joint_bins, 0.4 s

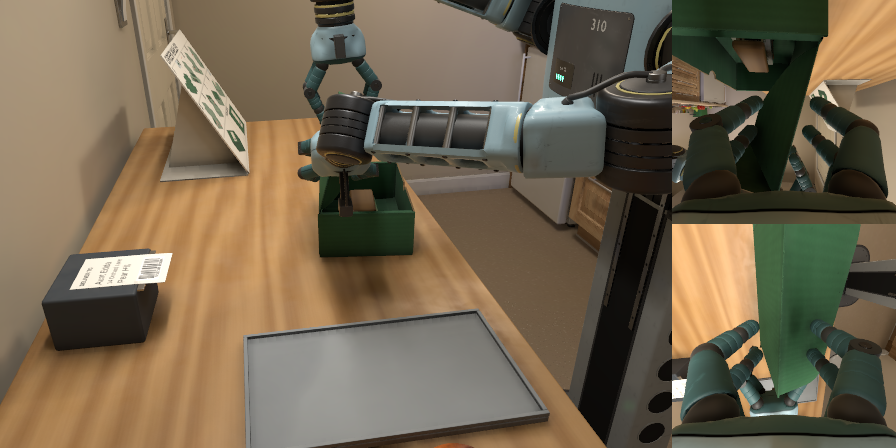R joints 111 13 -100 71 -65 94 61, 501 -33 1093, -8 0 -100, -99 8 8, 52, tips 19 -33 131, 19 35 131, -19 35 131, -19 -33 131. L joints 83 42 -91 83 -37 55 15, 524 27 1026, -7 -86 -50, 100 -8 1, 48, tips 18 34 131, 19 -30 130, -19 -39 130, -19 30 130. Torso joints 710. Base. Camera 649 832 1322, -13 -89 -44, -99 16 -2

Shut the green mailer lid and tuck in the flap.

128 128 128 128 128 128 128 117 128 128 128 128 127 128 128 127 128 128 128 128 125 140 129 134 129 132 123 123 128 128 128 128 127 129 128 131 129 128 129 128 128 128 128 128
